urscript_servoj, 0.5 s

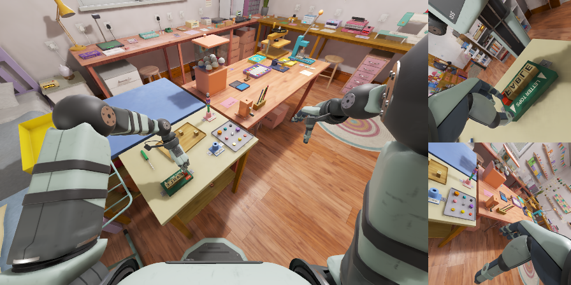R joints 159 -16 -42 118 -44 -12 -3, 479 -294 270, 0 0 -100, 100 0 0, 81, tips 13 -10 103, 18 89 104, 3 90 105, -11 90 102. L joints 118 7 1 83 -38 -60 -113, 455 146 50, 0 -1 -100, 74 68 0, 19, tips 12 -17 105, 13 -61 105, 5 -36 62, -8 -34 55. Torso joints 688. Camera 132 0 617, 64 0 -77, 0 -100 0
servoj([2.7829, -0.2843, -0.7390, 2.0633, -0.7675, -0.2058, -0.0597]) # right
rq_move(0) # right
set_thumb([0.013, -0.010, 0.103]) # right
set_index([0.018, 0.089, 0.104]) # right
set_middle([0.003, 0.090, 0.105]) # right
set_ring([-0.011, 0.090, 0.102]) # right
servoj([2.0654, 0.1177, 0.0243, 1.4467, -0.6615, -1.0425, -1.9660]) # left
rq_move(196) # left
set_thumb([0.012, -0.017, 0.105]) # left
set_index([0.013, -0.061, 0.105]) # left
set_middle([0.005, -0.036, 0.062]) # left
set_ring([-0.008, -0.034, 0.055]) # left
set_torso([0.688])

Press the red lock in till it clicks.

servoj([2.7769, -0.2833, -0.7357, 2.0550, -0.7654, -0.2070, -0.0539]) # right
servoj([2.0224, 0.1182, 0.0219, 1.4132, -0.6597, -1.0363, -1.9766]) # left
set_thumb([0.013, -0.017, 0.105]) # left
set_index([0.012, -0.061, 0.105]) # left
set_middle([0.005, -0.036, 0.061]) # left
